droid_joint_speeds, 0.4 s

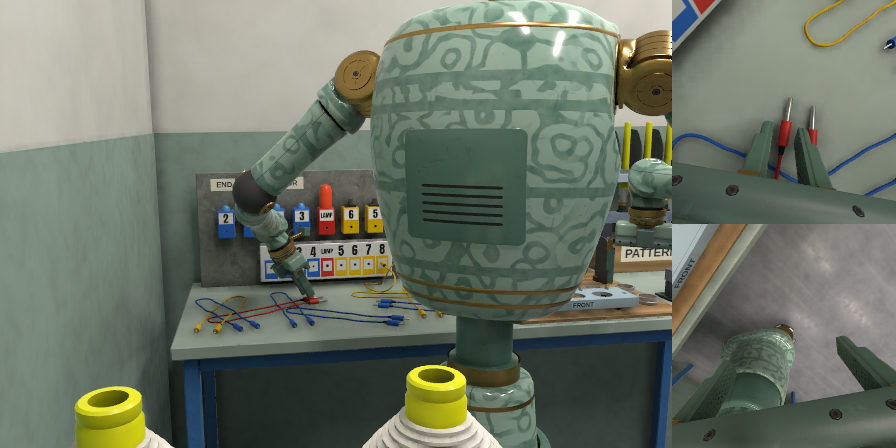R joints 37 50 -57 115 89 -110 90, 363 -242 133, 0 0 -100, 0 -100 0, 110. L joints -16 47 13 73 99 -65 -51, 322 541 29, 41 -26 -87, -53 -84 0, 25. Torso joints 414. Base. Camera -1039 -239 470, 88 45 -17, 45 -89 -1

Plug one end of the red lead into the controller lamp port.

[0.00, 0.00, 0.00, 0.00, 0.00, 0.00, 0.00, 0.00, 0.07, -0.06, -0.04, -0.11, -0.01, 0.02, -0.09, 0.78, 0.000, 0.000, 0.000, 0.000]
